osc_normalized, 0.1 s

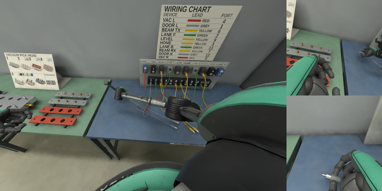R 651 -117 48, 44 32 -84, 59 -81 1, 2, tips 18 34 106, 19 57 109, 6 45 63, -10 42 56, -22 42 51. L 481 289 224, -22 -73 -65, -97 24 5, 11, tips 18 -28 106, 17 -65 108, 6 -43 74, -10 -40 66, -21 -39 60. Base. Head -28 45. Camera 79 -38 596, 61 -33 -72, -47 -88 1

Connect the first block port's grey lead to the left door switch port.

[-0.028, -0.007, 0.135, 0.006, 0.012, -0.111, 1.00, 0.000, 0.000, 0.000, 0.000, 0.000, 0.000, 0.000, 0.000, 0.000, 0.000, 0.000, 0.000, 0.000, 0.000, 0.000, 0.000, 0.000, 0.000, 0.000, 0.000, 0.000, 0.75, 0.000, 0.000, 0.000, 0.000, 0.000, 0.000, 0.000, 0.000, 0.000, 0.000, 0.000, 0.000, 0.000, 0.000, 0.000, 0.000, 0.000, 0.000, 0.000, 0.000]
